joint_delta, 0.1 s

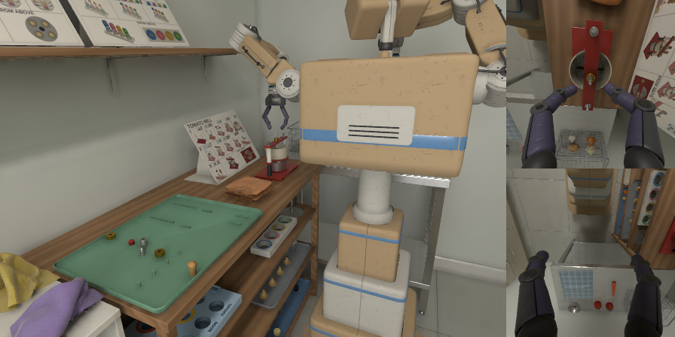R joints 141 -10 -100 90 -68 49 106, 283 14 329, 0 0 -100, 0 100 0, 126, tips 0 -74 146, 0 74 147. L joints -18 128 9 113 -63 28 46, 306 478 223, -1 0 -100, -12 99 0, 41, tips 0 29 146, 0 -29 146. Torso joints 544. Base. Camera -994 -112 518, 83 46 -33, 47 -88 -5

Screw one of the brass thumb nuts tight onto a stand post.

R500499500499500500500500i500500500 L521517503490483533491500t500500500i500500500 B500500500
